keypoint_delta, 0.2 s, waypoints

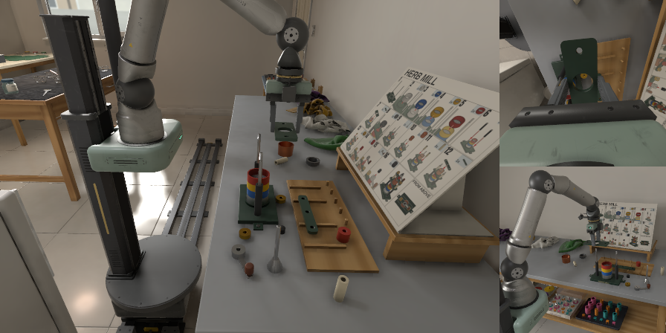R 103 247 693, 1 100 -6, 100 -1 -6, 55. Base. Camera 1240, 1 47 88, 100 -3 0

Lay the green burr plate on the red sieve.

R474476465508499502489501506
